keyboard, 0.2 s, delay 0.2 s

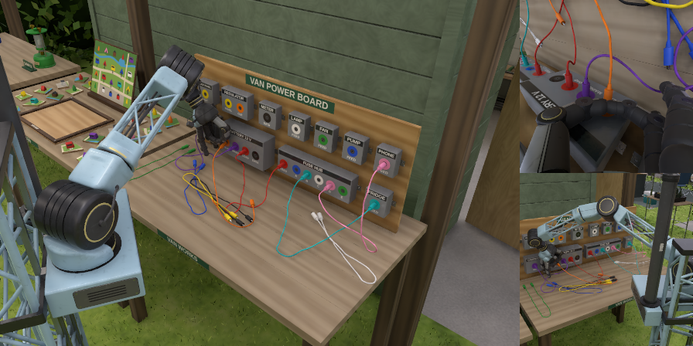R -140 874 1574, 54 81 -24, -63 58 52, 0, tips 0 -9 155, 30 98 175, 0 7 157, -30 95 176. Base. Camera 985, 0 54 84, 100 -1 0

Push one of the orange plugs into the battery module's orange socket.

> a2 s3 thumb 0 1 -1 index 0 -2 1 middle 0 -1 -1
